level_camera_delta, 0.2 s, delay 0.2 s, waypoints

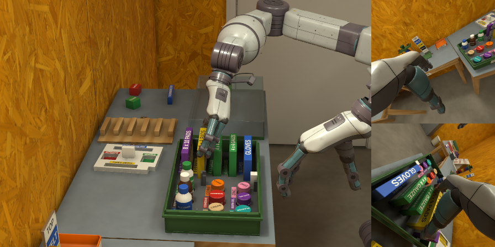R 38 800 1524, -41 91 0, 2 0 -100, 119, tips 22 -18 149, 29 125 155, 5 136 153. L 256 641 1019, 0 100 0, 100 0 5, 119, tips 21 14 152, 30 -130 154, 6 -130 154. Base. Camera 913, -1 44 90, 100 2 0

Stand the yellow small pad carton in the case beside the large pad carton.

R500502500501501501495t500503501i500504499m501492502 L499500501 B500500500
